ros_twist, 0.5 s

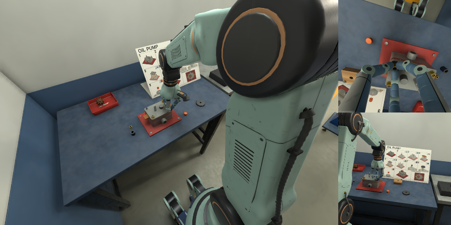R 408 -73 93, 1 1 -100, 27 96 1, 7, tips 0 -11 145, 10 6 145, -10 6 145. Camera 47 168 554, 55 -36 -76, -55 -84 0

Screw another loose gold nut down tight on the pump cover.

twist: {linear: {x: -0.001, y: 0.000, z: 0.000}, angular: {x: 0.01, y: 0.02, z: -2.23}}
gripper: {position: 0.014}
thumb: {thumb_x: 0.000, thumb_y: 0.004, thumb_z: -0.003}
index: {index_x: -0.005, index_y: -0.005, index_z: -0.006}
middle: {middle_x: 0.007, middle_y: -0.004, middle_z: -0.006}
